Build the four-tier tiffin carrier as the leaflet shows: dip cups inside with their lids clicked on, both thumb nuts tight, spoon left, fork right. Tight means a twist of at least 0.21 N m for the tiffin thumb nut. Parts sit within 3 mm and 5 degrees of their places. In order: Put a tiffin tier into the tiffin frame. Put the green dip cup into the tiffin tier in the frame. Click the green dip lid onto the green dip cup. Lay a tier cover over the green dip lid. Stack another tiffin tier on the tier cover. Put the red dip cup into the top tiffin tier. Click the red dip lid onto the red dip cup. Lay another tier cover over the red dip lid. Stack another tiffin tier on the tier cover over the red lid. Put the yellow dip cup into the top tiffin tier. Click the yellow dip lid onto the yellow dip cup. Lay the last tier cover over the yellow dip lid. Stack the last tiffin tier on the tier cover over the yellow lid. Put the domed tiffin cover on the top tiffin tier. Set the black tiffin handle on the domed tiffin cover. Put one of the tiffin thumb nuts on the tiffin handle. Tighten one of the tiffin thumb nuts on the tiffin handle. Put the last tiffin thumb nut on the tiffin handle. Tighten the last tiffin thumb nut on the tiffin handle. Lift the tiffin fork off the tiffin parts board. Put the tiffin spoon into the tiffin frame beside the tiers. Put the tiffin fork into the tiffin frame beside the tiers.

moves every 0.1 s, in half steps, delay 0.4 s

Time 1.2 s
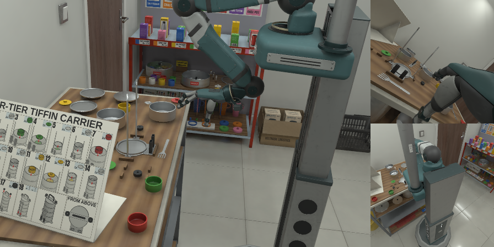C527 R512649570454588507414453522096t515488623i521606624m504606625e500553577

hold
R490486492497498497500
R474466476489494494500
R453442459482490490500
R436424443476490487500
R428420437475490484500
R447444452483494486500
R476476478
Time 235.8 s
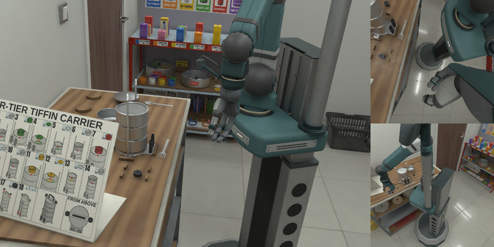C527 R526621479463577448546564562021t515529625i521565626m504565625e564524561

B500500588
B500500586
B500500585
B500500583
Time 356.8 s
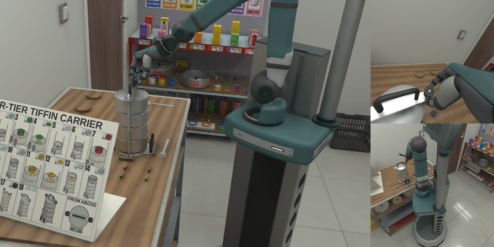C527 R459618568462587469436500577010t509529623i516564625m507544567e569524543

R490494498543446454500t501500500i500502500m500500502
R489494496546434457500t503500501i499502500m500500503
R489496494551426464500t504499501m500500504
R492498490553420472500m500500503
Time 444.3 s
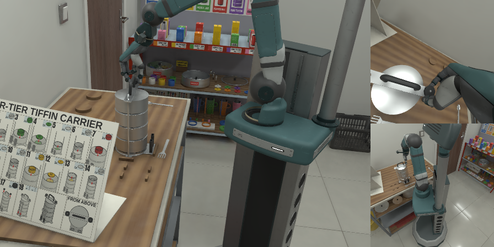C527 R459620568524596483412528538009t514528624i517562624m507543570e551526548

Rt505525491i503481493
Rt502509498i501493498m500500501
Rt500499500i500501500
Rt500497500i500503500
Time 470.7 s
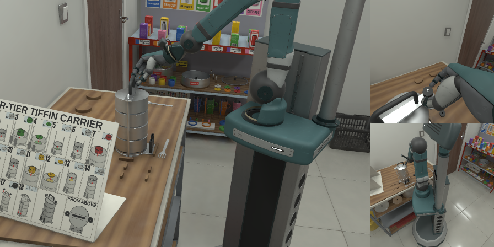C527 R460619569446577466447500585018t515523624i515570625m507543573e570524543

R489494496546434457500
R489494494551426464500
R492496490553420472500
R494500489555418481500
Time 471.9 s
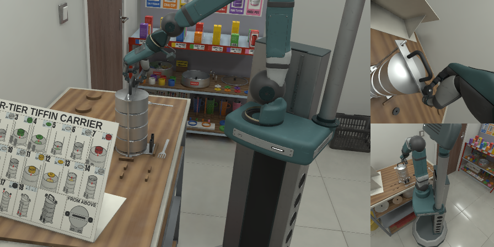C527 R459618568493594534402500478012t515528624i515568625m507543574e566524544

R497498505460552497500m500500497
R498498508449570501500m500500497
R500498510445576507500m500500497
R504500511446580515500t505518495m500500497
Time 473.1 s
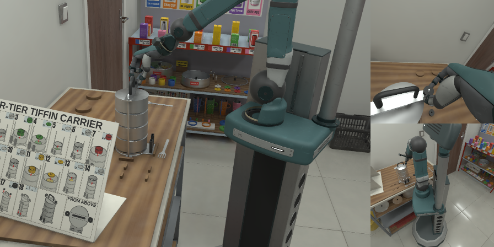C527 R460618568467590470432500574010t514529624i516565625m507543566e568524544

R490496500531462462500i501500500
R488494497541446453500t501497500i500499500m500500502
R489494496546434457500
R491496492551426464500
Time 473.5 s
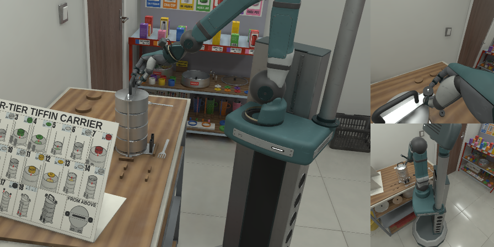C527 R460619568452581467443500582015t513526624i516568625m507543567e570524543

R494498490553420471500i499501500m500500502
R496498489553418481500t501500500i499502500m500500503
R497498487554420489500t502505500m499500505
R501500488554426497500i499502500
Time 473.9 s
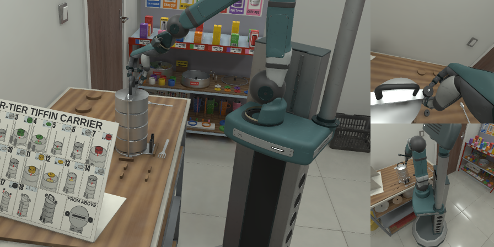C527 R459618568487597481417499555017t513524624i516568625m507543569e567524544

R503502488549434502500t501505500
R502502492532460503500t500504500i500502500
Rt500501500
R498500500502498500500t500503499i500496500
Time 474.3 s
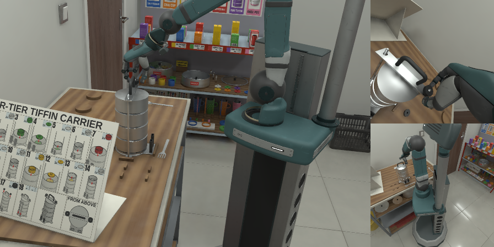C527 R459618568500599517400500501016t515526624i515570625m506543573e564524545

R498500500496504499500t501510497i501489498m500500497
R497500503478526497500t502517495i502483496
R496498507460552497500t502518494i502484495m500500497
R498498510449568501500t502519494i502484495m500500497
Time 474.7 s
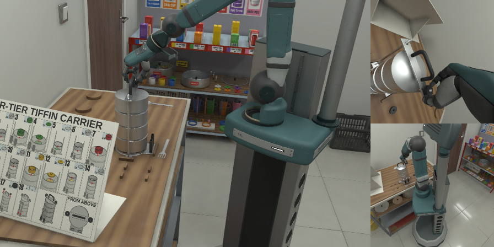C527 R459618568492594534403500477014t515528624i515571625m506543574e566524544

R500498510445576507500t503519494i502485496m500500497
R502500511444582515500m500500497
R504500511444582523500t505519494m500500497
R508502510448578532500t507519494i501486496m500500497
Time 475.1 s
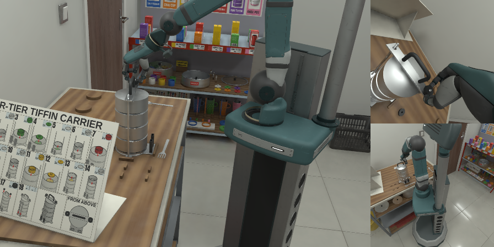C527 R459618568500599517400500501010t514530624i516566624m506543571e564524545

R510504510451572539500t507514496i501490497
R513506507456562544500t504504499i500497499m500500501
R511508506462550545500t503498501i500501500m500500502
R509506506477530532500t503496501i499502500
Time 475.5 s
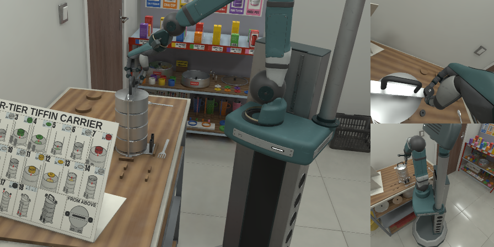C527 R459618568487597481416500555009t510531623i517565624m506543567e565524545

Rt503496501
R499502504498504502500
hold
R500500502500500500500i500498500
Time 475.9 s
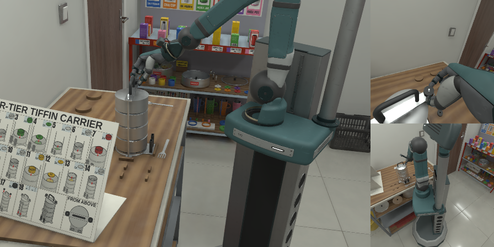C527 R460619568447578466446500584011t509530623i517568625m506543568e571524543

Rt501500500
R500500500
hold
Rt502501500
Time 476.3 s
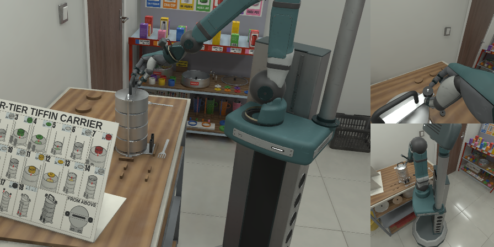C527 R460619568446577466447500585014t510527624i516568625m506543568e571524543

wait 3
R498500500503496497500
R494498499517478477500
R488494497534456456500
R486494497547438451500
R487494495553424454500
R491496492557416463500
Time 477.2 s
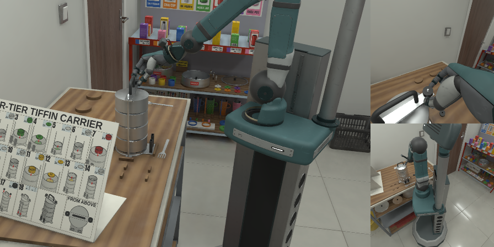C527 R460619568447578466446500584013t511527624i516567625m506543568e571524543

R494496489559412474500t499501499
R497498487558414486500
R499500487553424493500t503504501i499500501m500500507
R500502490533452497500t504502501i499502500
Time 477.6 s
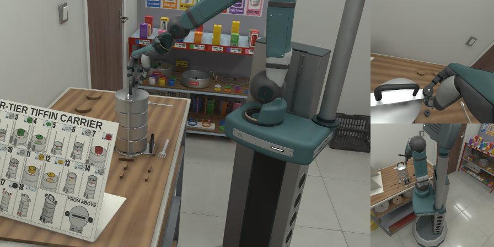C527 R459619569486597480417499556013t512527624i516567625m506543568e566524544

Rt503502501
Rt501503499i500493498m500501501
Rt502513496i501484496m500500497
Rt502515495i502482495
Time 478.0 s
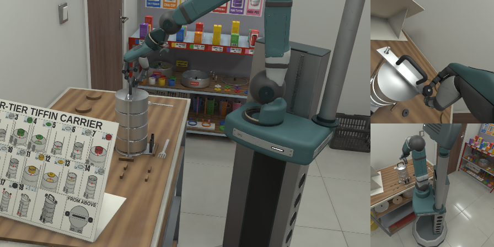C527 R459618568500598518400500499012t512528623i516567625m506543569e564524545

R500500500498502500500t503515496m500500497
R500498500488516499500t503518494i503482494m500500497
R500498502477532501500t504521493i504479493m500500497
R501498504471542502500t504525491i504476491m500500497
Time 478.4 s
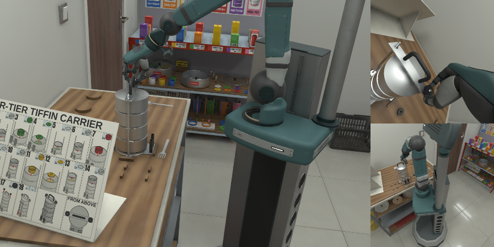C527 R459619568499597524400501491010t514530624i515566625m506543572e564524545

R501498506469548503500t506528489i505473490m500500497
R503500507466550507500t508531487i505470487m500500497
R503500507467552511500t510532486i506470487m500500497
R505500505466552515500m500500497
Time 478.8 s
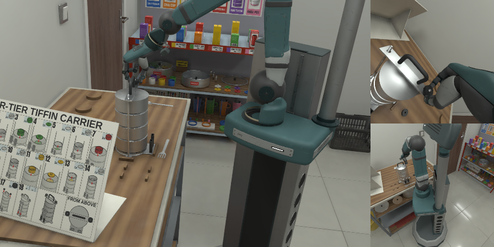C527 R459618568501599511400500510008t512531623i516565625m506543568e563524545

R507500506468552518500t514531486m500501498
R507500506469548520500
R509502506471544520500
R509504506473542523500t519529487m500501499
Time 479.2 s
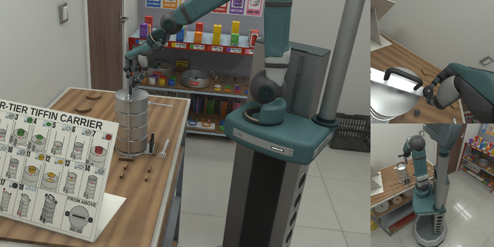C527 R459619568494599488410500544005t506533622i515563624m506543565e564524545

R507504506475536523500
R505504503484524517500t515526489i505470485
Rt505517492i504477488
hold
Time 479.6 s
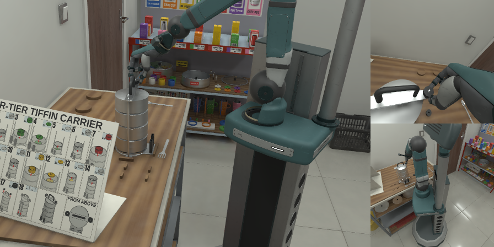C527 R460618568477594474425500566003t503535621i515563625m506544564e567524544

Rt502489507i497507504m500499512
Rt503491507i497506504
Rt503493506i497509503
Rt504496504m500500503
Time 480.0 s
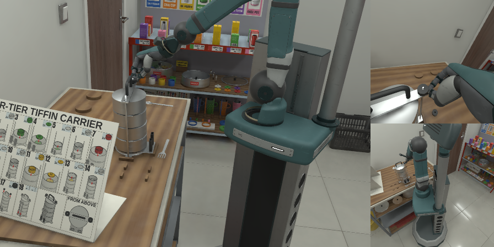C527 R460619569464588469435500576000t512548618i518553622m506545563e569524543

Rt504497503
Rt504491503i500503500
Rt503481503i500506500
Rt504480502i500507500
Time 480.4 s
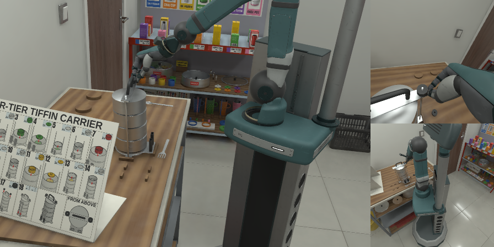C527 R460618569464588469435500576000t512547622i515561626m506544574e569524543

Rt504476502
Rt504476502
R498502498t505477501
Rt504478501
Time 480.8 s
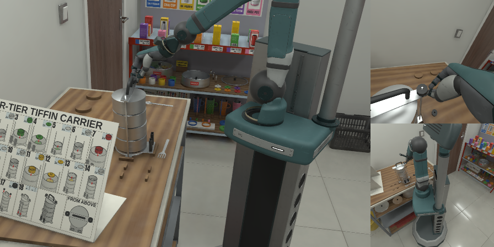C527 R460618569464588469435500576000t512545622i515566626m506544574e569524543

Rt504481501
Rt503489501
Rt499505501
Rt498510501
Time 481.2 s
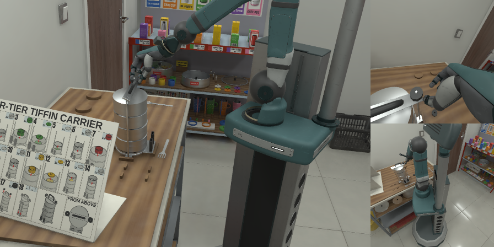C527 R460618569464588469435500576015t515526623i515570626m506544574e569524543

Rt498511500
hold
Rt499503500
hold
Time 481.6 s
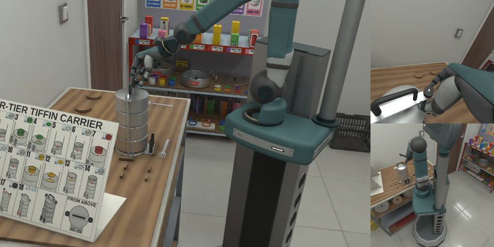C527 R460619568464588469435500576027t517515624i515570626m506544574e569524543

hold
hold
hold
R496498499516478485500
R494496499531456470500
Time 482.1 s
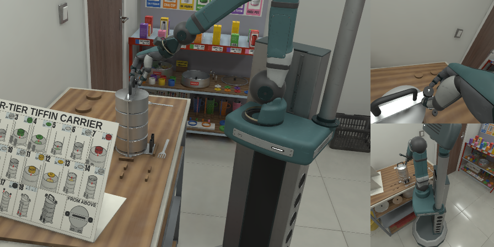C527 R460619569464588469435500576018t515523624i515570626m506544574e569524543

R491496496542438464500
R491498494546430469500
R494498490546430477500
R496500491542436485500t500505500i500493500
R497500493526460491500
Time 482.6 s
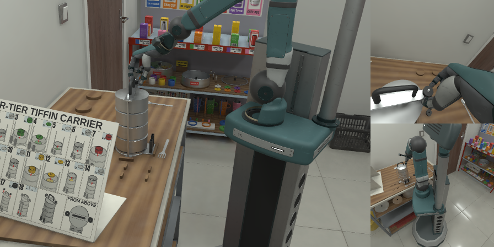C527 R460619569486597480418500557018t515523624i515570626m506544574e566524544

R499500496t500505500i500493500
R500500498502498500500t500502500i500498499
R500500498t501510497i502488496m500500499
R500500498500500500500t502519494i504478492m500500497
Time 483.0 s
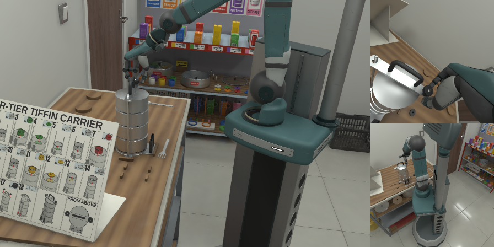C527 R459618569501600505402500519015t515525625i515567626m506544574e563524545

R500500498498502500500t503527490i505471488
R500498500489516502500t504529489i506469486m500500497
R502498500480530506500m500500497
R502500502474540509500m500500497
